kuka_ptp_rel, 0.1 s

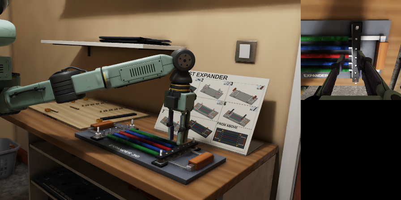R joints 85 105 -83 41 -85 106 -41, 527 -600 78, 0 0 -100, -2 -100 0, 33. Torso joints 558. Base. Camera -178 -1083 354, 75 64 -19, 66 -75 5

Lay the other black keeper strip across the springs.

PTP_REL {A1 1.29, A2 -0.04, A3 0.80, A4 5.66, A5 0.97, A6 -0.13, A7 4.82}
GRIP(38.4)
